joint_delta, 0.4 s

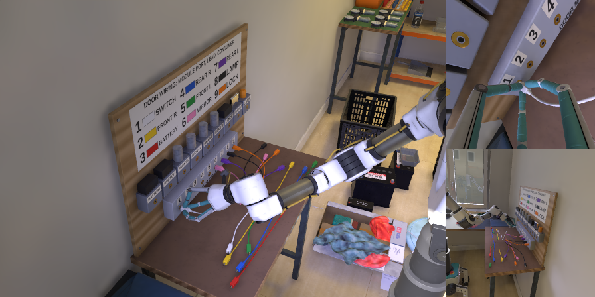R joints 35 10 -61 80 -15 -68 -108, 739 -14 87, 79 -9 -60, -60 7 -80, 9, tips 0 -2 197, 12 10 200, -11 11 199. Torso joints 434. Base. Camera 269 869 1025, 29 -76 -58, -93 -36 0

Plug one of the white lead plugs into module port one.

R482510504573513439483505t500495500i503501499m497501499 B500500500
